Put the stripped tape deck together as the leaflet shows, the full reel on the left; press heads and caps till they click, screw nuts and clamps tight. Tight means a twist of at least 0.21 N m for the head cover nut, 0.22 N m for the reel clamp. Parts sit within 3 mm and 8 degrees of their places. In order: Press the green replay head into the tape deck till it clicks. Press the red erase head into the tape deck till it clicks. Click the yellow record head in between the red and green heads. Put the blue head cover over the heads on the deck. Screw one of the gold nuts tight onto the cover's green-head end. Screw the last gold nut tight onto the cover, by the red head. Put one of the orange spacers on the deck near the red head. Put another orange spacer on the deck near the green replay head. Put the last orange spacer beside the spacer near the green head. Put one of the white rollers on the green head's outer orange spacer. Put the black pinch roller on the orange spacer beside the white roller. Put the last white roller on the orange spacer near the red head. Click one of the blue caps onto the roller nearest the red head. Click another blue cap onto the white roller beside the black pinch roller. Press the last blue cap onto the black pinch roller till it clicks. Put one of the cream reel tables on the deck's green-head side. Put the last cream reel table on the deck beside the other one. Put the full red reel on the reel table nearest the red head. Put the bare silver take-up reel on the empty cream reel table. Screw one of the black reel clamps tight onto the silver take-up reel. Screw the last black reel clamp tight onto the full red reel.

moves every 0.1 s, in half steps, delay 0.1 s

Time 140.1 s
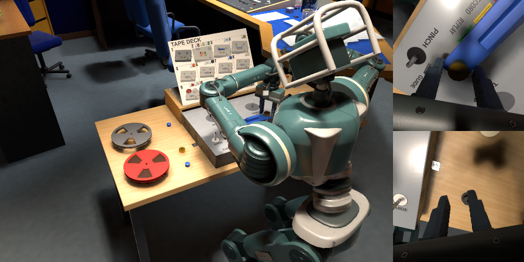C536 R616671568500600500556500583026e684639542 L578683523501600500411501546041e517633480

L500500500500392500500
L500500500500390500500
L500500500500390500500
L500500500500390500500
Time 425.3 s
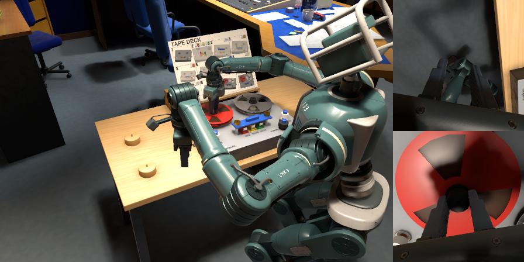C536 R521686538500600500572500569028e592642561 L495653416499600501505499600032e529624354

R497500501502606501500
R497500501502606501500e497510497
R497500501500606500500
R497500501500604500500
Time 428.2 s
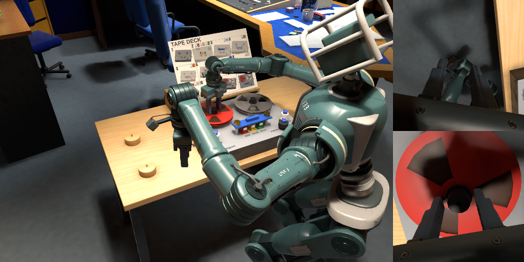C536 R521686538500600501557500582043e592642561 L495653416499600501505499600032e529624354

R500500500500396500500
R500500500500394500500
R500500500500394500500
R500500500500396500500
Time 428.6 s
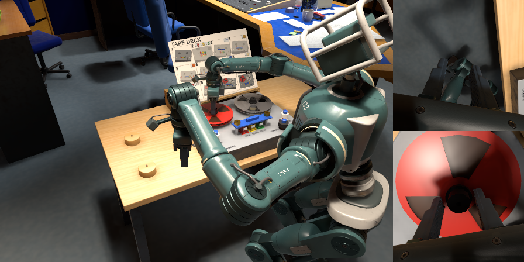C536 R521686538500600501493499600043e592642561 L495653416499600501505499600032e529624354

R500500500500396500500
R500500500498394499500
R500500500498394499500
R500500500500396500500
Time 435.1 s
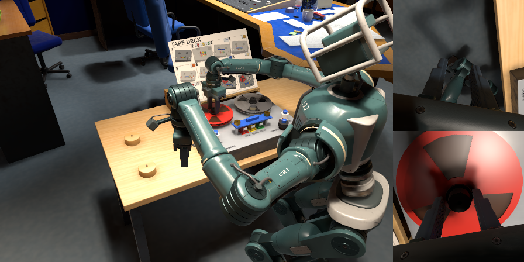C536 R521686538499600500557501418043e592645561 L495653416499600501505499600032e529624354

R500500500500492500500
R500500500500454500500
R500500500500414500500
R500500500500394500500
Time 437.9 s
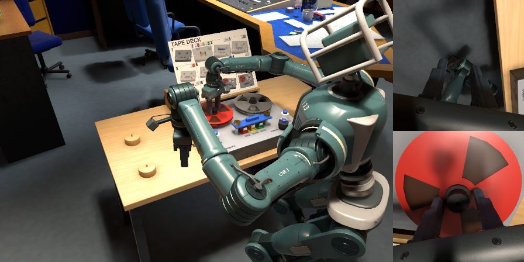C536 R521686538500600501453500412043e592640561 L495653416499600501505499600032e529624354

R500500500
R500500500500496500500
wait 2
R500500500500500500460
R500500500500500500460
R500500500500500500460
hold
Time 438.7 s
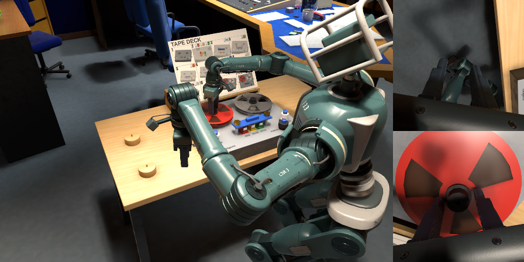C536 R521686538500600501458500409043e592640561 L495653416499600501505499600032e529624354

hold
R500500500500500500465
hold
hold
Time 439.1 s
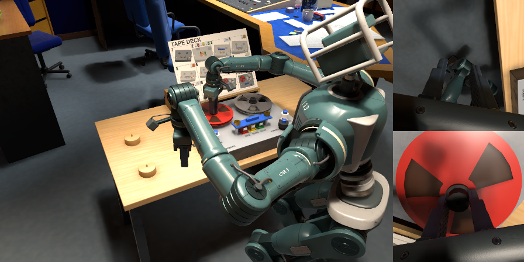C536 R521686538500600501458501409028e592640561 L495653416499600501505499600032e529624354

R500500500500508500500
R500502500500546500500
R500502500500586500500
R500502500500606500500
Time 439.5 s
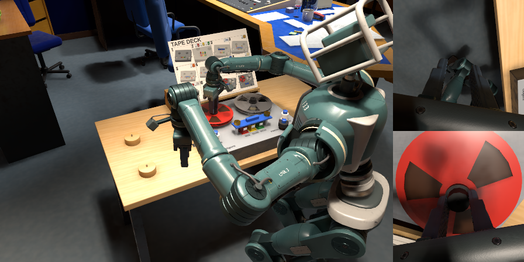C536 R521686538500600501439500421028e592640561 L495653416499600501505499600032e529624354

R500502500500610500500
R498502499500610500500
R498502499500610500500
R498502499500610500500
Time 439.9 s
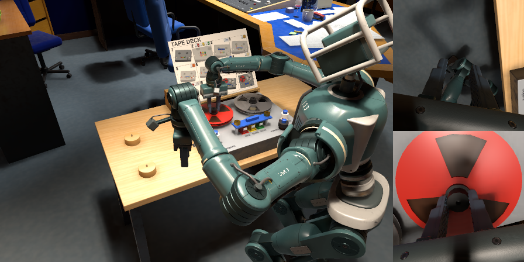C536 R521686538500600500401500488028e592641561 L495653416499600501505499600032e529624354

R498502499500610500500
R498502499500610500500
R498502499500612500500
R498502499500610500500
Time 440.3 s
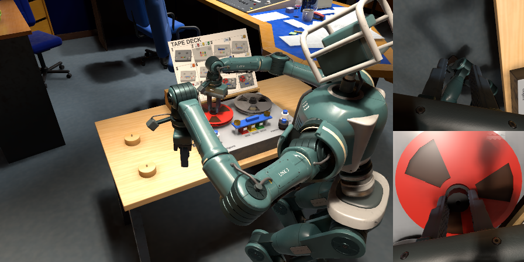C536 R521686538500600500423500564028e592641561 L495653416499600501505499600032e529624354

R498502499500610500500
R498502499500610500500
R496502498500610500500
R496502500500612500500
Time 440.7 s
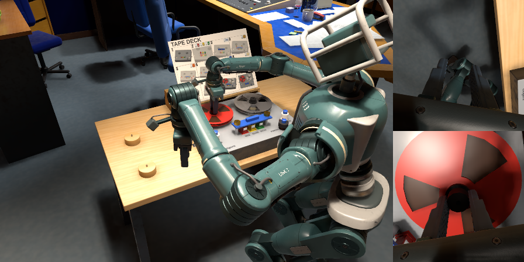C536 R521686538499600500492500600028e592642561 L495653416499600501505499600032e529624354

R497502501500612500500
R497502501500610500500
R497502501500610500500
R497502501500610500500
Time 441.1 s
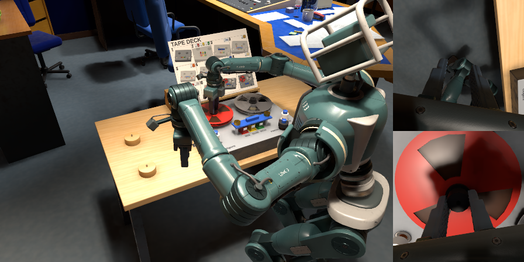C536 R521686538499600500566500575028e592642561 L495653416499600501505499600032e529624354

R497502501500612500500e496508498
R497502501500612500500
R497502501501610498500
R497502501501610498500
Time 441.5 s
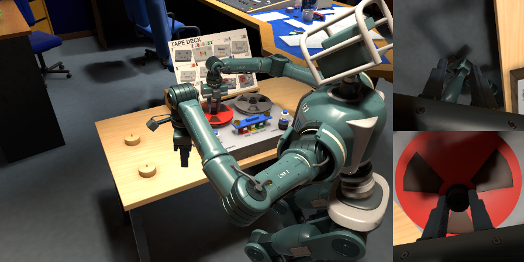C536 R521686538499600500600501504028e592643561 L495653416499600501505499600032e529625355

R499502502500612500500
R499502502500612500500
R499502502501604498500
R499502502501566498500e498510495
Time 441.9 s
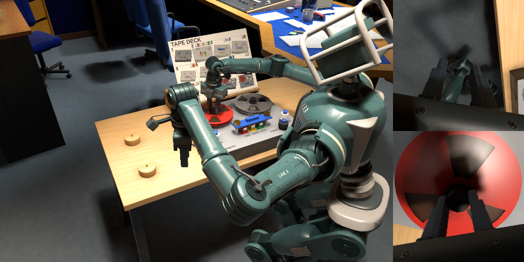C536 R521686538499600500572501430028e592644561 L495653416499600501505499600032e529625355

R499502502500524500500 Le499498497
R499500502500504500500
hold
R499500502500500500515
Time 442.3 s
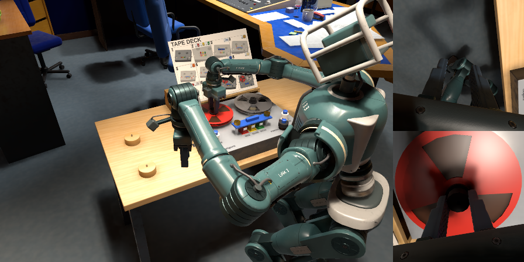C536 R521686538500600501557501418028e592645560 L495653416499600501505499600032e529624354

hold
hold
R501500498
R501500498500492500500
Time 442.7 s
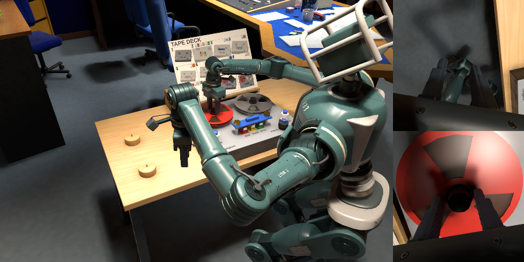C536 R521686538500600500557501418043e592645560 L495653416499600501505499600032e529624354

R500500500500454500500
R500500500500414500500
R500500500500394500500
R500500500500390500500
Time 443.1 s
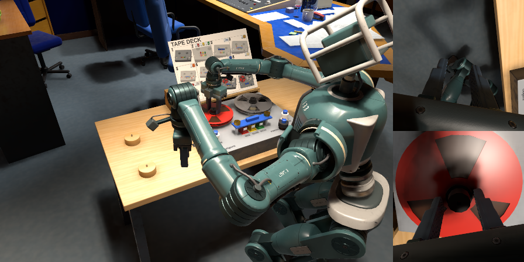C536 R521686538500600501585501448043e592645561 L495653416499600501505499600032e529624354

R500500500500390500500
R500500500500390500500
R500500500500390500500
R500500500500390500500
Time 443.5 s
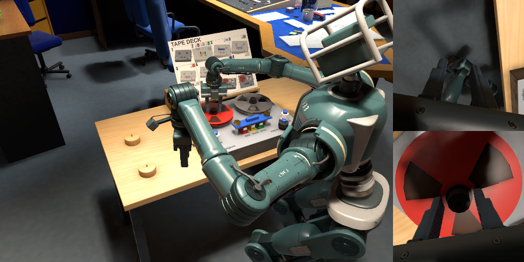C536 R521686538500600501597500525043e592644561 L495653416499600501505499600032e529624354

R500500500500390500500
R500500500500390500500
R500500500500390500500
R500500500500390500500
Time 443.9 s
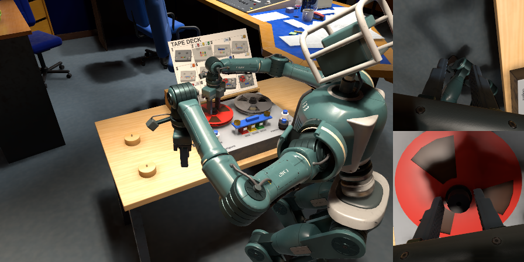C536 R521686538500600501549500587043e592643561 L495653416499600501505499600032e529624354

R500500500500390500500
R500500500500390500500
R500500500498390499500
R500500500498390499500
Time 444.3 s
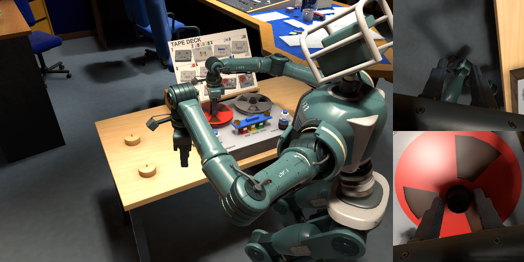C536 R521686538500600501471499596043e592642561 L495653416499600501505499600032e529624354

R500500500500390500500
R500500500500390500500
R500500500500390500500
R500500500500390500500
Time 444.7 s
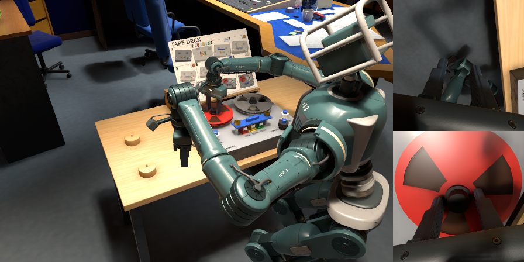C536 R521686538500600500411500546043e592641561 L495653416499600501505499600032e529624354

R500500500500390500500
R500498500500390500500
R500500500500390500500
R500500500500390500500
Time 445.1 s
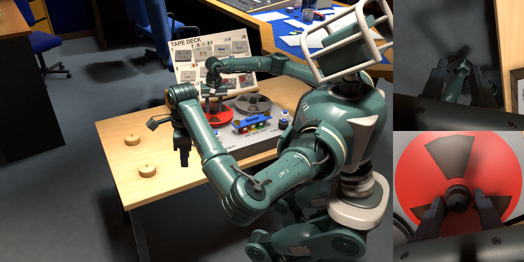C536 R521686538500600501405500468043e592641561 L495653416499600501505499600032e529624354

R500500500498390499500
R500500500498396499500
R500500500500434500500
R500500500500474500500
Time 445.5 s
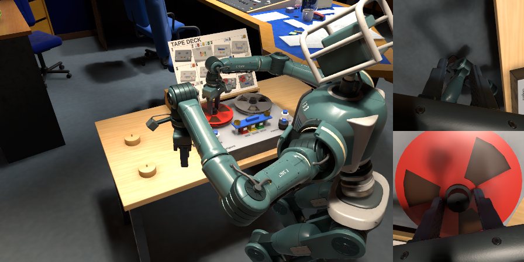C536 R521686538500600500453500412043e592641561 L495653416499600501505499600032e529624354

hold
hold
R500500500500502500460
R500500500500502500460
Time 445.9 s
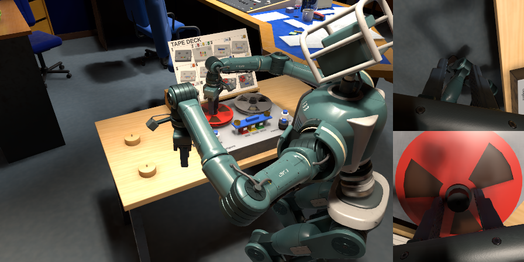C536 R521686538500600500458500409043e592641561 L495653416499600501505499600032e529624354

R500500500500500500460
hold
hold
hold
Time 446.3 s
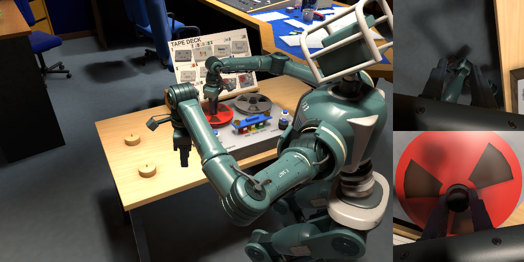C536 R521686538500600500457500409028e592641561 L495653416499600501505499600032e529624354

R500500500500508500500
R500500500500544500500
R500500500500584500500
R500500500500604500500
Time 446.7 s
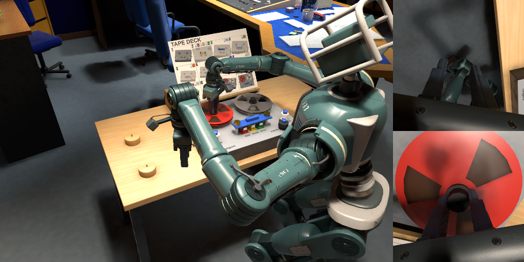C536 R521686538500600500432500427028e592641561 L495653416499600501505499600032e529624354

R500500500500606500500
R498500499500606500500
R498500499500608500500
R498500499500608500500
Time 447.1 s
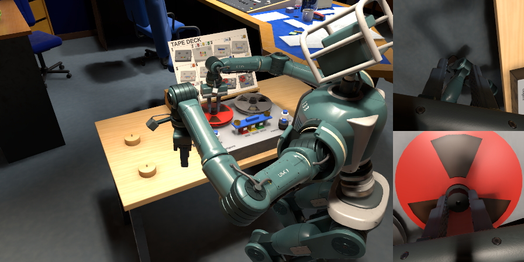C536 R521686538500600500400500496028e592641561 L495653416499600501505499600032e529624354

R498500499501608498500
R498500499501608498500
R498500499500606500500
R498500499500606500500
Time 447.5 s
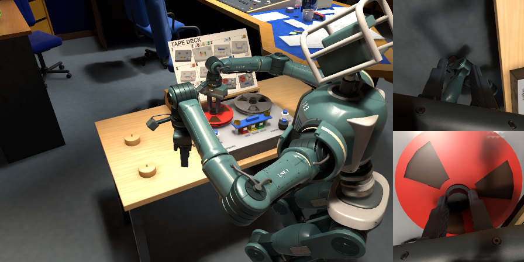C536 R521686538500600500426500568028e592641561 L495653416499600501505499600032e529624354

R498500499500608500500
R498500499500608500500
R498500499500608500500
R498500499500608500500
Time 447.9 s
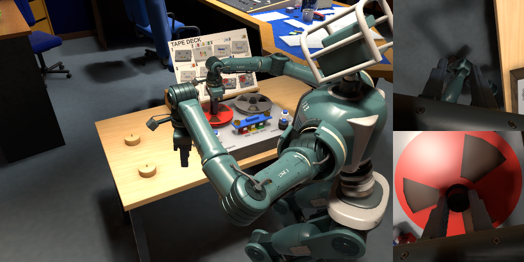C536 R521686538500600500495500600028e592642561 L495653416499600501505499600032e529624354

R497500501500608500500
R497500501500608500500
R497500501500610500500
R497500501500610500500
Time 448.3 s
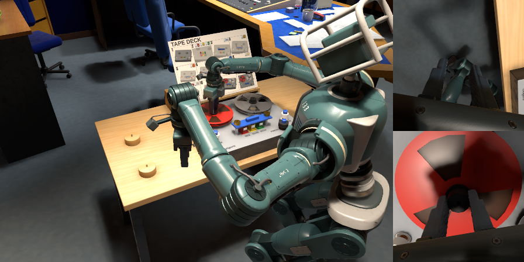C536 R521686538499600500567500575028e592642561 L495653416499600501505499600032e529624354

R498500499500610500500
R501500498500610500500
R499500497500604500500
R499502497500568500500
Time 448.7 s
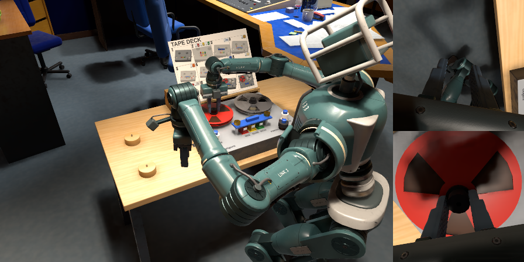C536 R521686538500600501600500508030e592643561 L495653416499600501505499600032e529624354

hold
hold
hold
R498500499500502500515
hold
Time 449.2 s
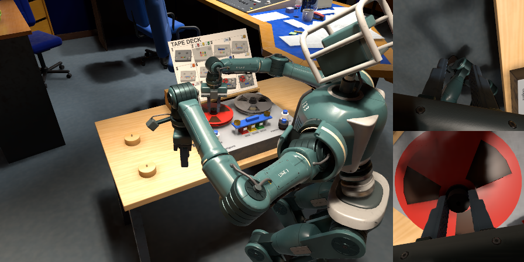C536 R521686538500600501600500496028e592643561 L495653416499600501505499600032e529624354

R498500499500500500500
hold
hold
hold
R500494500
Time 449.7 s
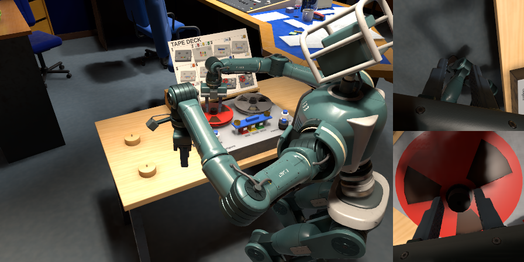C536 R521686538500600501600500496043e592643561 L495653416499600501505499600032e529624354

R500484500
R500466500
R500446500
R500434500e498456495
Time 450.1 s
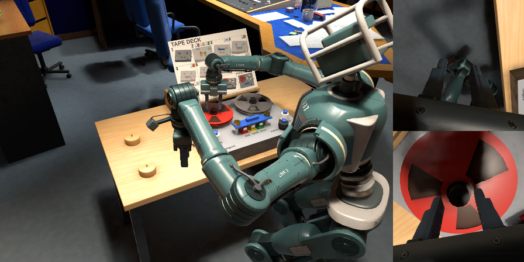C536 R521679538500600501600500496043e591639560 L495653416499600501505499600032e529624354

R500432500e499446493
R500440500e501452494
R500454500e501462494
R500474500e502476496
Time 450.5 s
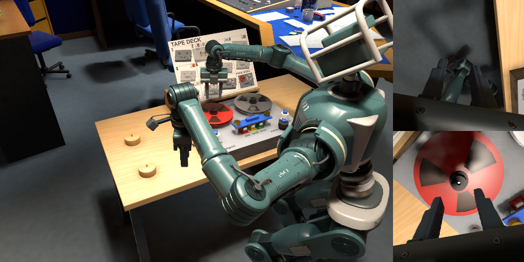C536 R521667538500600501600500496043e591629559 L495653416499600501505499600032e529624354

hold
R500498500
hold
hold
R500512500500504500500
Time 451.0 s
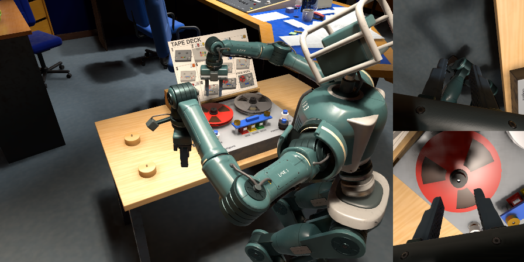C536 R521666538500600501600500496043e591628559 L495653416499600501505499600032e529624354

R500528500500508500500
R500548500500514500500
R500562500500518500500
R500568500500516500500
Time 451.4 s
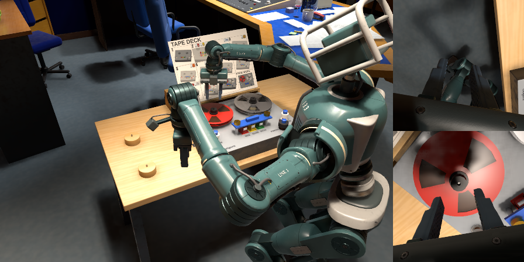C536 R521673538500600501599500488043e592633560 L495653416499600501505499600032e529624354

R500564500500512500500
R500550500500508500500
R500536500
R502518501
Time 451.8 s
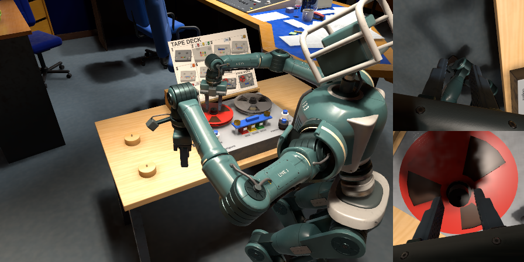C536 R521685538500600501598500480043e592638561 L495653416499600501505499600032e529624354

hold
hold
hold
R500500500500500500460
R500500500500500500460
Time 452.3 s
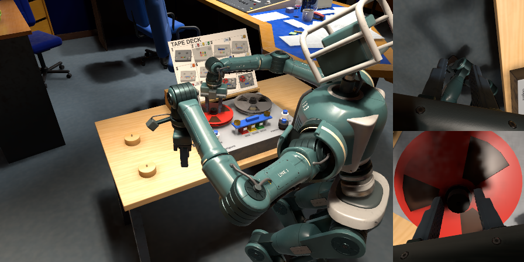C536 R521687538500600501598500480043e592639561 L495653416499600501505499600032e529624354

R500500500500500500461
hold
hold
hold
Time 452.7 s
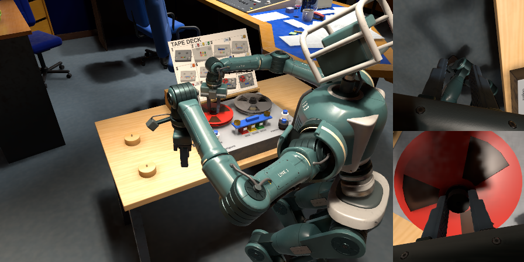C536 R521687538500600501598500480028e592639561 L495653416499600501505499600032e529624354

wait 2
R500500500500516500500
R500500500500528500500
R500500500500524500500
R499500502
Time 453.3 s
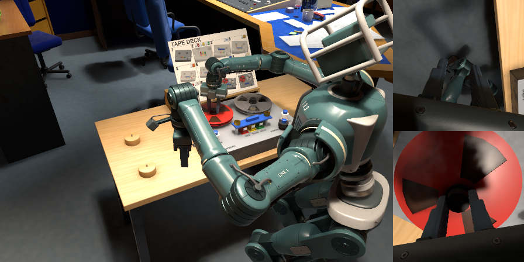C536 R521687538500600501595500469028e592639561 L495653416499600501505499600032e529624354

R499500502500506500500
hold
hold
R499500502500504500515
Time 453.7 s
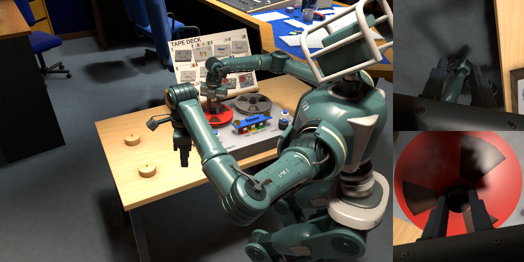C536 R521687538500600501595500468028e592639561 L495653416499600501505499600032e529624354

hold
hold
R501498498500500500500
hold
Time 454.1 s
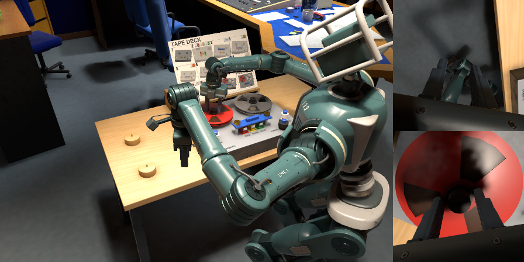C536 R521687538500600501594500467043e592639561 L495653416499600501505499600032e529624354

hold
hold
R500488500
R500474500
R500454500
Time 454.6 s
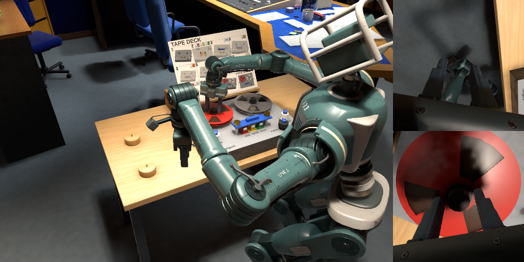C536 R521684538500600501594501467043e592637561 L495653416499600501505499600032e529624354

R500438500
R498430499
R501432498
R500446500
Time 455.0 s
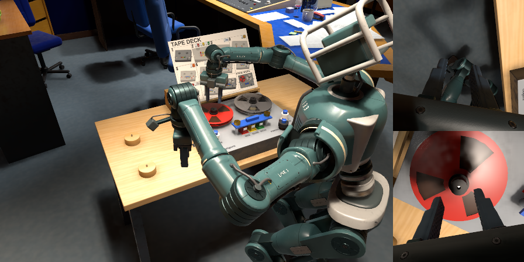C536 R521670538500600501594500467043e592630560 L495653416499600501505499600032e529624354

R500464500
R500482500
hold
hold
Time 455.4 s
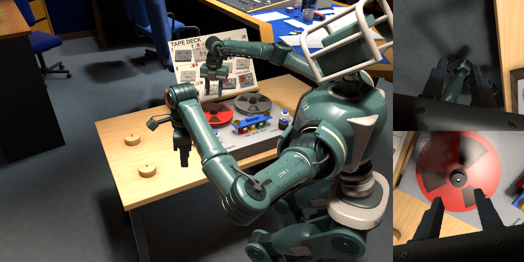C536 R521665538500600501594500467043e591628559 L495653416499600501505499600032e529624354

hold
hold
hold
hold
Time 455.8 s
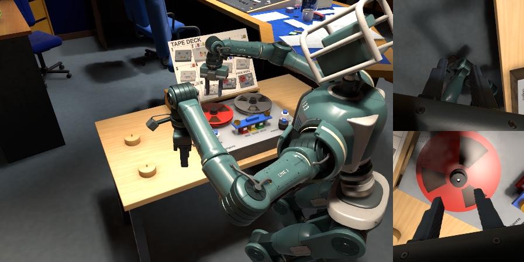C536 R521665538500600501594500467043e591628559 L495653416499600501505499600032e529624354

hold
hold
hold
hold
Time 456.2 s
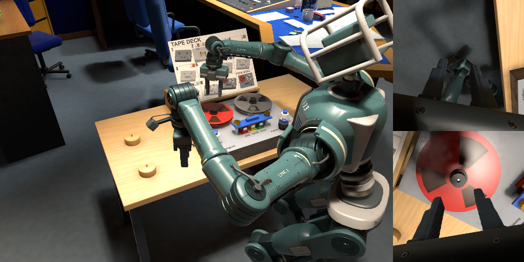C536 R521665538500600501594500467043e591628559 L495653416499600501505499600032e529624354

done
